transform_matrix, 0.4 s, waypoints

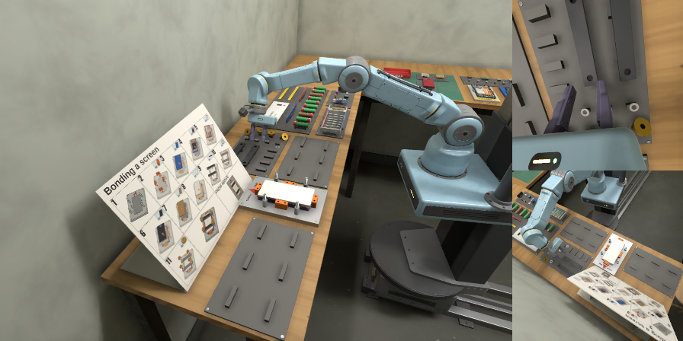R 772 54 48, 9 48 -87, 98 -19 -1, 33. Base. Camera 582 1012 619, 15 -79 -60, -99 -17 -3
matrix: 0.170 0.981 0.089 0.772 0.854 -0.192 0.484 0.054 0.493 -0.006 -0.870 0.048; gripper: 0.033
base: 0.000 0.000 0.000

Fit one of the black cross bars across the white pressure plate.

matrix: 0.169 0.982 0.089 0.776 0.854 -0.191 0.484 0.068 0.492 -0.006 -0.870 0.017; gripper: 0.029
base: 0.000 0.000 -0.001
